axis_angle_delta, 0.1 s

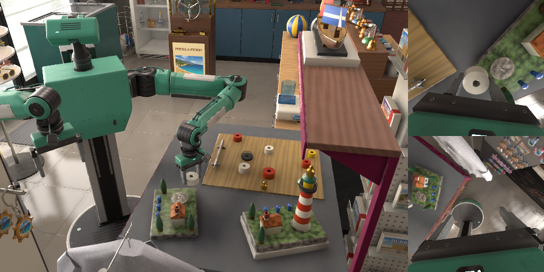R 565 -149 341, 0 1 -100, 19 -98 -1, 110. L 488 291 80, 0 1 -100, 19 -98 -1, 57. Base. Camera 1501 -85 954, -78 33 -53, 41 91 -2

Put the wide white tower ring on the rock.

right position: -0.1 0.0 0.1
left position: 2.1 -4.0 1.0; rotation: -0.38 -0.93 0.01 0.3; gripper: 5.1
base: 0.0 0.0 0.0
